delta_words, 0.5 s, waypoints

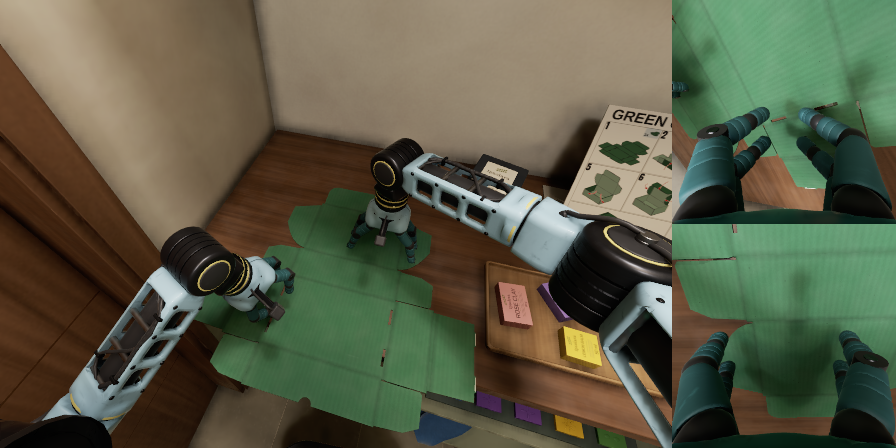R 100 552 399, 0 100 0, -96 0 29, 112, tips 19 -66 131, 19 66 131, -19 66 131, -19 -66 131. L -117 537 275, 25 93 27, -62 37 -69, 29, tips 18 23 131, 19 -23 131, -19 -23 131, -19 23 131. Base. Head 10 50. Camera 1425, 0 77 64, 100 0 0

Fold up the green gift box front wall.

R left 1 up 3 near 4 tipaway 0t500500500i500500500m500500500r500500500 L up 1 near 5 tipaway 0 open 2t500499499i500499499m500499499r500500500 B402513495
